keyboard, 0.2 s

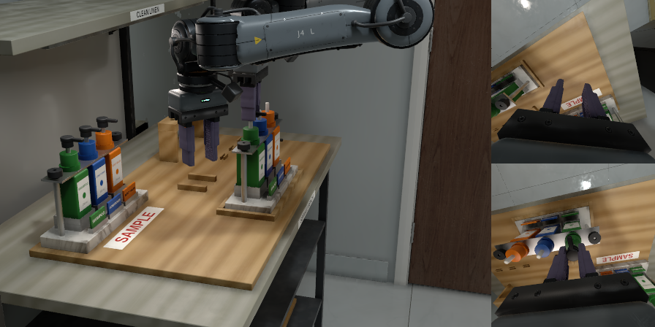R 10 359 1305, -1 100 0, -29 0 -96, 22. L -83 379 1090, 0 100 0, -82 0 -57, 37. Base. Camera 580, 0 34 94, 100 0 0

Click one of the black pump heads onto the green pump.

R> x22
